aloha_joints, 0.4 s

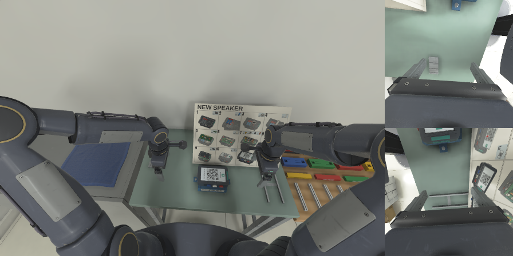R joints -29 18 -35 119 -13 45 -85, 372 -240 106, 0 1 -100, 100 -1 0, 110. L joints 16 27 38 119 -44 56 -40, 374 146 102, 0 0 -100, -100 0 0, 110. Torso joints 531. Base. Camera 52 5 695, 68 5 -73, 7 -100 0
[0.279, 0.471, 0.659, 2.076, -0.764, 0.976, -0.696, 1.00, -0.512, 0.319, -0.615, 2.084, -0.225, 0.782, -1.482, 1.00, 0.531, 0.000, 0.000, 0.000]

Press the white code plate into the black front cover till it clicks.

[0.278, 0.471, 0.659, 2.076, -0.765, 0.976, -0.695, 1.00, -0.427, 0.313, -0.627, 2.064, -0.229, 0.776, -1.576, 1.00, 0.531, 0.000, 0.000, 0.000]
